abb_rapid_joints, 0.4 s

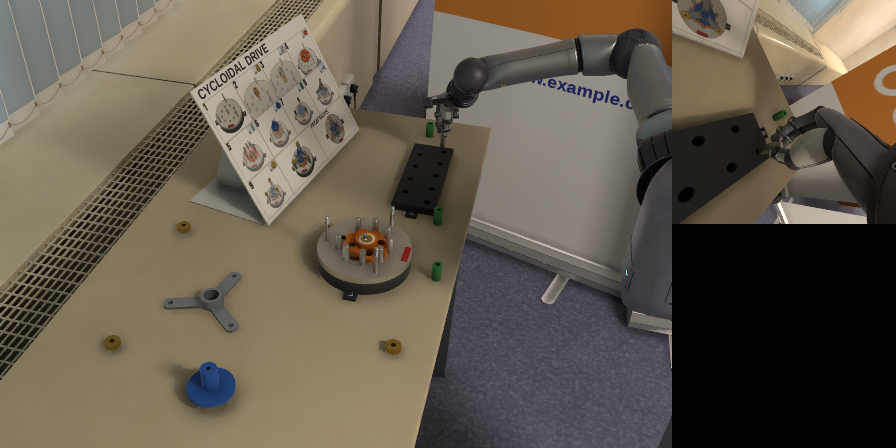R joints 146 75 20 94 63 68 -92, 476 -492 81, 0 0 -100, 42 -91 0, 4, tips 13 31 104, 20 47 105, 5 48 105, -9 35 50. Torso joints 754. Base. Camera 306 917 903, 22 -76 -61, -96 -28 0
MoveAbsJ [145.6,74.8,20.4,94.1,62.9,68.4,-92.4], vmax, fine, tool0;
g_MoveTo 4.4;
Set_thumb [12.9,30.5,104.1];
Set_index [20.5,47.4,105.3];
Set_middle [5.3,47.7,104.9];
Set_ring [-8.9,34.7,49.6];
Set_torso [754.5];
Set_base [0.0,0.0,0.0];

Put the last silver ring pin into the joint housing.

MoveAbsJ [140.1,62.2,26.0,99.8,69.4,70.9,-82.9], vmax, fine, tool0;
g_MoveTo 0.0;
Set_thumb [12.9,37.6,102.1];
Set_index [19.4,43.3,103.7];
Set_middle [5.4,44.6,103.7];
Set_ring [-8.9,35.6,48.0];
